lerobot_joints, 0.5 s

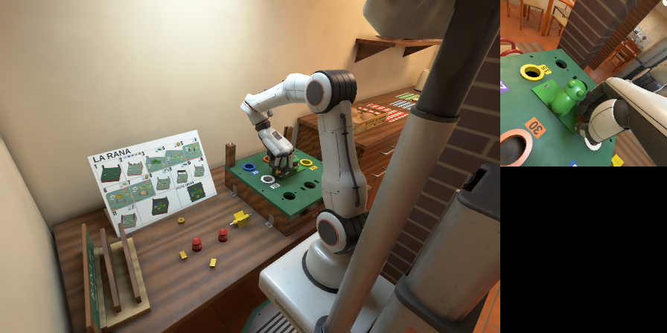R joints 11 19 98 -56 119 116, 463 -161 141, 0 0 -100, -97 -26 0, 15, tips 21 48 176, 34 85 178, 9 85 178, -14 57 88, -30 57 80. Torso joints 386. Base. Camera -142 527 705, 64 -56 -52, -63 -77 5
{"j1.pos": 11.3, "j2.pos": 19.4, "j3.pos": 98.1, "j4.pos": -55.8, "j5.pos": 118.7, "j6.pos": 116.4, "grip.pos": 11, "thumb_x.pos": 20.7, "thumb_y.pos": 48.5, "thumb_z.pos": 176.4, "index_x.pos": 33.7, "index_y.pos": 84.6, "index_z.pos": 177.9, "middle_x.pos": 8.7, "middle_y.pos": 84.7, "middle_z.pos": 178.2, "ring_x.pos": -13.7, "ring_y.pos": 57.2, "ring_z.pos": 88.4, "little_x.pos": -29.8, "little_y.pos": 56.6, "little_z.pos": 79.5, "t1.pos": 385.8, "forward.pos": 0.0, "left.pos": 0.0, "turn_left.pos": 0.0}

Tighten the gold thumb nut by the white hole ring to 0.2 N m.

{"j1.pos": 12.6, "j2.pos": 20.5, "j3.pos": 96.6, "j4.pos": -54.6, "j5.pos": 120.9, "j6.pos": 118.8, "grip.pos": 0, "thumb_x.pos": 26.7, "thumb_y.pos": 89.5, "thumb_z.pos": 158.4, "index_x.pos": 30.5, "index_y.pos": 64.6, "index_z.pos": 169.9, "middle_x.pos": 7.5, "middle_y.pos": 63.8, "middle_z.pos": 168.1, "ring_x.pos": -14.1, "ring_y.pos": 58.2, "ring_z.pos": 81.7, "little_x.pos": -29.9, "little_y.pos": 58.0, "little_z.pos": 74.2, "t1.pos": 385.8, "forward.pos": 0.0, "left.pos": 0.0, "turn_left.pos": 0.0}
